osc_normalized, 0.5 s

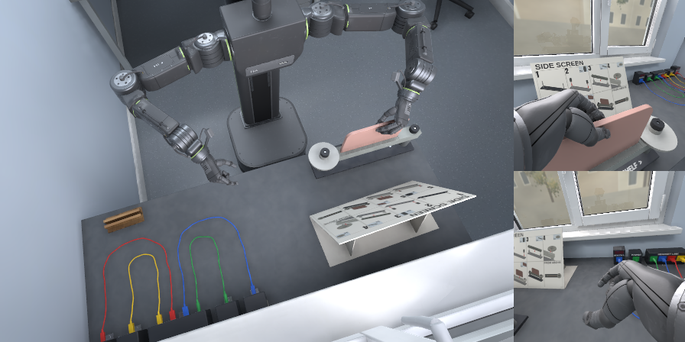R 522 -248 202, 13 72 -68, 98 -18 0, 31, tips 13 9 104, 13 69 105, 5 37 62, -8 34 56, -18 33 50. L 523 253 229, -5 -67 -74, -100 9 -2, 4, tips 12 -28 105, 18 -44 105, 3 -45 105, -11 -43 102, -24 -42 92. Base. Camera 914 -230 1135, -38 5 -92, 29 96 -6

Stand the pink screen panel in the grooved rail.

[0.000, 0.000, 0.000, 0.000, 0.000, 0.000, 0.24, 0.000, 0.000, 0.000, 0.000, 0.000, 0.000, 0.000, 0.000, 0.000, 0.000, 0.000, 0.000, 0.000, 0.000, 0.000, 0.000, 0.001, -0.001, 0.000, 0.000, 0.000, 1.00, -0.004, 0.164, 0.094, 0.008, -0.110, 0.079, -0.004, -0.022, 0.014, -0.005, -0.012, 0.009, -0.003, -0.005, 0.007, 0.000, 0.000, 0.000]
